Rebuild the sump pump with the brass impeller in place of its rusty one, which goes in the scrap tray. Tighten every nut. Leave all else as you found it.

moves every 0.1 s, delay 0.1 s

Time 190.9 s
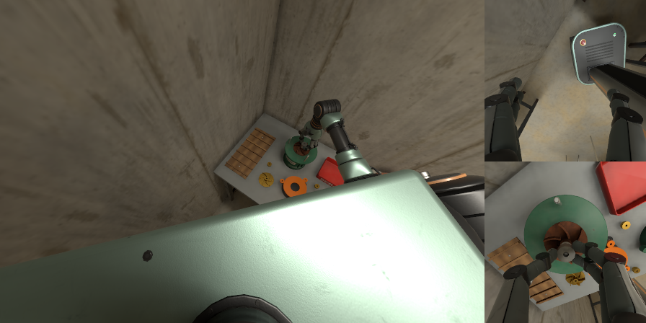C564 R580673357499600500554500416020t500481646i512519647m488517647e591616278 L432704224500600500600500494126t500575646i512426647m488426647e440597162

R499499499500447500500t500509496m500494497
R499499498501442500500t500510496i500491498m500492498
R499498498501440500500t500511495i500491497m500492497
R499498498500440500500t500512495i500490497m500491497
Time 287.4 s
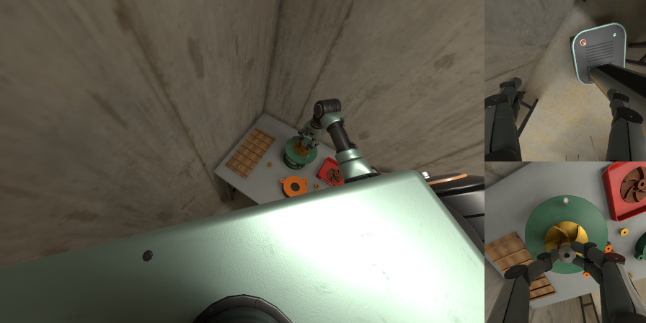C564 R580673357499600500554500416016t500483645i512516645m488517645e591616279 L432704224500600500600500494126t500575646i512426647m488426647e440597162

R500500499501497500500t500518492i500486494m500486494
R499500499501492500500t500506498i500495499m500495499
R499499498500482500500t500499500i500501500m500501500
R499499498500470500500t500498500i500502500m500502500
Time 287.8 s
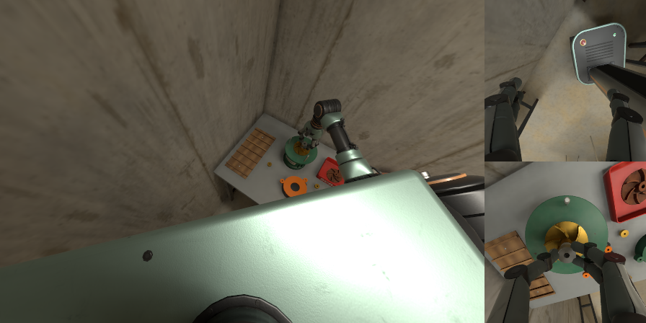C564 R580673357499600500558501419016t500483645i512516645m488517645e591616278 L432704224500600500600500494126t500575646i512426647m488426647e440597162

R499500499500456500500t500497500i500503500m500503500
R499500499500446500500t500497500i500503500m500504500
R500499499500440500500t500497500i500503500
R500499498500439500500i500502500
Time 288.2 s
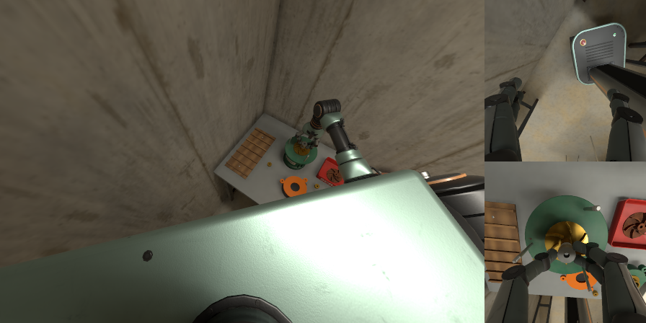C564 R580673357499600500593501462023t500479645i512520646m488520646e591616278 L432704224500600500600500494126t500575646i512426647m488426647e440597162

R500499498500439500500t500498500
R500499498500440500500t500498500i500501500m500501500
R500499498500439500500i500502500m500502500
R500499498500438500500
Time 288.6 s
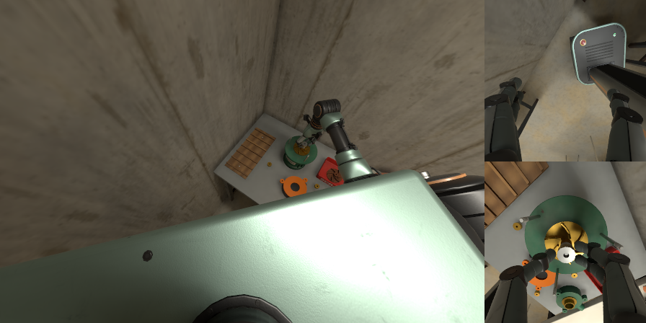C564 R580673356500600499584500554028t500476645i512522646m488522646e591616278 L432704224500600500600500494126t500575646i512426647m488426647e440597162

R500499499500439500500i500502501m500501501
R501499499500439500500m500501501
R501499499500439500500t500499500
R501499499500439500500
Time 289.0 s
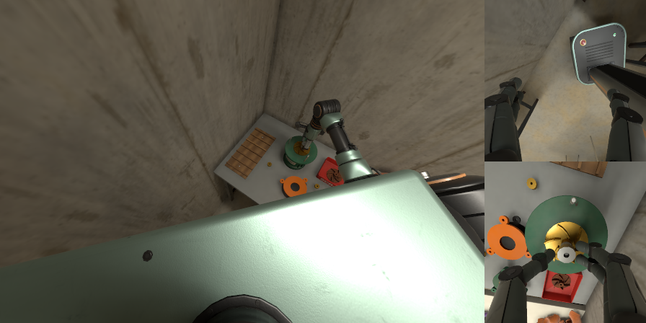C564 R581673356500600500514500599031t500476645i512524647m488524647e591616278 L432704224500600500600500494126t500575646i512426647m488426647e440597162

R500499500500438500500
R500499500500439500500
R500499500500439500500
R501499500500438500500
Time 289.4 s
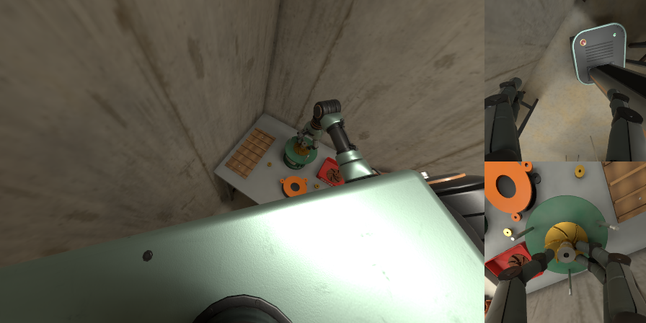C564 R581673356501600500434500575032t500475645i512524647m488524647e591616278 L432704224500600500600500494126t500575646i512426647m488426647e440597162

R501499500500439500500
R500499500500438500500
R500498500500439500500
R499498501500440500500
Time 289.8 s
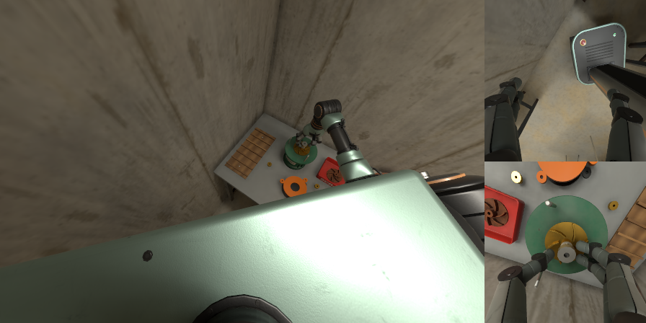C564 R581673356500600500400500510032t500475645i512524647m488524647e592616278 L432704224500600500600500494126t500575646i512426647m488426647e440597162

R499499501500440500500
R499499500500440500500
R499499500500439500500
R499499500500441500500
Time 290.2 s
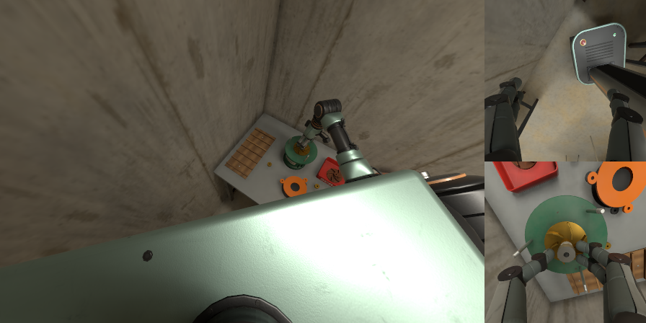C564 R581673357500600500427500432032t500475645i512524647m488524647e591616278 L432704224500600500600500494126t500575646i512426647m488426647e440597162

R499499499500448500500
R499499499500460500500
R500499499500477500500
R500499500500491500500
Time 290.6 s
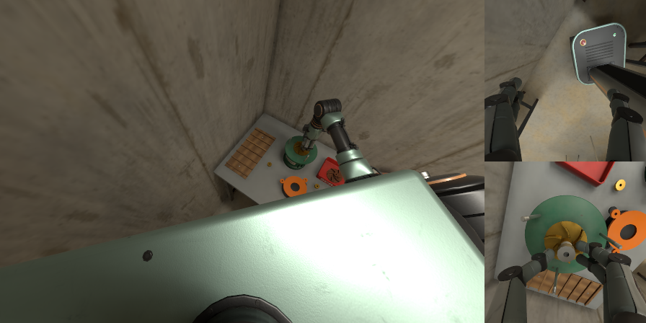C564 R580673357500600500495500400032t500475645i512524647m488524647e591616278 L432704224500600500600500494126t500575646i512426647m488426647e440597162

hold
hold
R500499499500501500500t500504500i500495500m500495500
R499499499500503500500t500510500i500494500
